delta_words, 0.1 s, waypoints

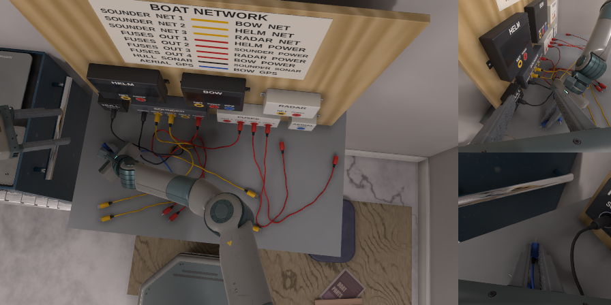R -410 1252 285, -53 71 47, 65 0 76, 15. L -460 1005 289, 76 59 28, 35 0 -94, 77. Base. Camera 1271, 0 98 21, 100 0 0

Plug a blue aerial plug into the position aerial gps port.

R right 1 up 37 near 2 tipaway 0 close 15 L right 0 tipaway 0 B500500500
